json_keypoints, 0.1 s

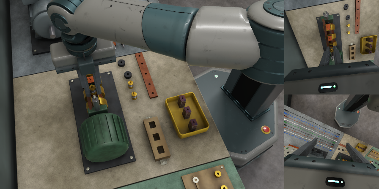R 323 -301 399, 0 0 -100, 0 100 0, 128. L 704 -16 161, 0 0 -100, -96 28 0, 16. Camera 809 380 763, -29 -45 -85, -85 52 2
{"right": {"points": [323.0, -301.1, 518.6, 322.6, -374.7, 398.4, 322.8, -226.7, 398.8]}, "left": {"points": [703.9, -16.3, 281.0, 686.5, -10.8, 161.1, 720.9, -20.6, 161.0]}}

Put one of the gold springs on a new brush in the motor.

{"right": {"points": [322.7, -301.0, 518.6, 322.4, -374.8, 398.4, 322.6, -226.8, 398.7]}, "left": {"points": [703.3, -16.1, 275.8, 693.5, -12.8, 155.8, 712.8, -18.4, 155.7]}}
